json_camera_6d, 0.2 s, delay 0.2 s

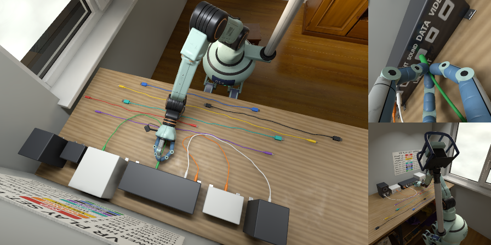R -107 158 847, -27 96 0, 17 5 98, 3, tips 0 -11 145, 8 4 144, -8 4 144. Base. Camera 1649, -6 -41 -91
{"arm": {"position": [-0.107, 0.158, 0.847], "rotation": [-0.949, -0.260, 0.180, 0.173, 0.052, 0.984], "gripper": 0.003, "thumb": [0.000, -0.011, 0.145], "index": [0.008, 0.004, 0.144], "middle": [-0.008, 0.004, 0.144]}, "base": [0.000, 0.000, 0.000]}

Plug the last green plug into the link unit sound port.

{"arm": {"position": [-0.107, 0.162, 0.844], "rotation": [-0.951, -0.249, 0.185, 0.177, 0.053, 0.983], "gripper": 0.000, "thumb": [0.000, -0.010, 0.144], "index": [0.005, 0.003, 0.142], "middle": [-0.005, 0.003, 0.143]}, "base": [0.000, 0.000, 0.000]}
